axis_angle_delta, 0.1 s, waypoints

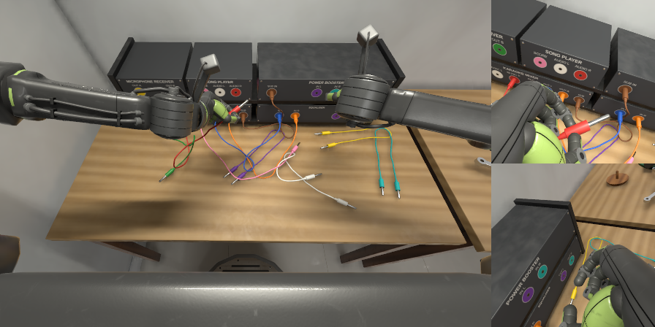R 523 -243 268, 70 23 -67, 16 -97 -17, 14, tips 17 27 106, 17 68 108, 6 44 74, -10 40 66, -22 39 59. L 482 28 244, 23 -69 -69, -87 -46 17, 0, tips 19 -36 106, 18 -56 108, 6 -45 63, -10 -43 55, -22 -42 51. Base. Head 0 58. Camera 92 0 639, 52 0 -85, 0 -100 0

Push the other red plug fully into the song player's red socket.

right position: 0.0 0.0 0.0; rotation: 0.46 -0.71 0.53 0.1; gripper: 1.5; thumb: 0.0 0.0 0.0; index: 0.0 0.0 0.0; middle: 0.0 0.0 0.0; ring: 0.0 0.0 0.0; little: 0.0 0.0 -0.1
left position: 1.4 0.1 -2.2; rotation: 0.09 0.27 0.96 16.7; gripper: 0.0; thumb: 0.3 -2.8 -2.2; index: 0.9 3.2 -2.9; middle: 0.0 0.0 0.0; ring: 0.0 0.1 0.0; little: 0.0 0.0 0.0
base: 0.0 0.0 0.0
head: 0.4 -0.6
